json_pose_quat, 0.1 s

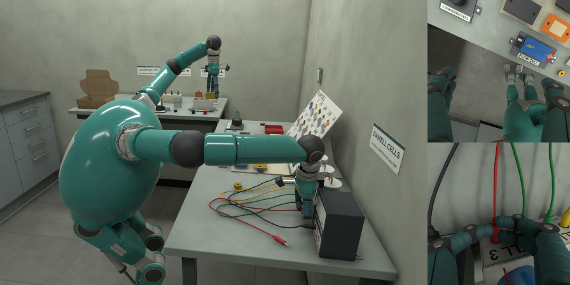R 544 -501 33, 17 23 -96, 30 91 27, 2, tips 0 -15 130, 12 3 131, -12 5 132. L 436 249 242, 0 0 -100, 0 -100 0, 126, tips 0 75 145, 12 -74 147, -12 -74 147. Base. Camera 123 -1148 535, 21 91 -37, 98 -22 0
{"right": {"position": [0.544, -0.501, 0.033], "rotation": [0.065, 0.164, 0.976, 0.127], "gripper": 0.002, "thumb": [0.000, -0.015, 0.130], "index": [0.012, 0.003, 0.131], "middle": [-0.012, 0.005, 0.132]}, "left": {"position": [0.436, 0.249, 0.242], "rotation": [0.002, -1.000, 0.000, 0.002], "gripper": 0.126, "thumb": [0.000, 0.075, 0.145], "index": [0.012, -0.074, 0.147], "middle": [-0.012, -0.074, 0.147]}, "base": [0.000, 0.000, 0.000]}

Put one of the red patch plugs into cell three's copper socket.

{"right": {"position": [0.548, -0.500, 0.033], "rotation": [0.070, 0.160, 0.976, 0.128], "gripper": 0.000, "thumb": [0.000, -0.003, 0.122], "index": [0.012, 0.000, 0.125], "middle": [-0.012, -0.001, 0.125]}, "left": {"position": [0.438, 0.249, 0.242], "rotation": [0.002, -1.000, 0.000, 0.003]}}
